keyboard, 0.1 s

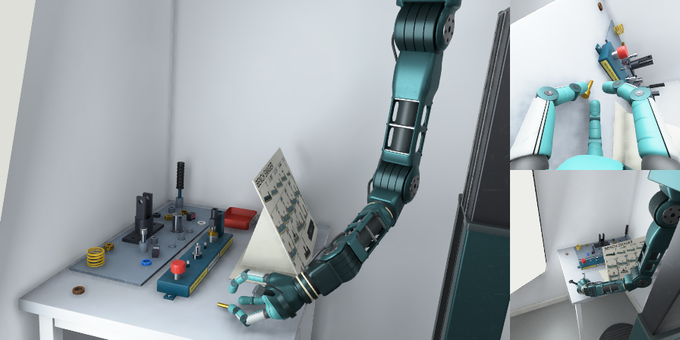R 3 528 907, -78 40 47, 26 -48 84, 28, tips 0 -22 152, 19 11 152, -20 11 152. Base. Camera 563, 2 25 97, 100 -8 0

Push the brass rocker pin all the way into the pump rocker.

> r2 s1 i2 q2 l5
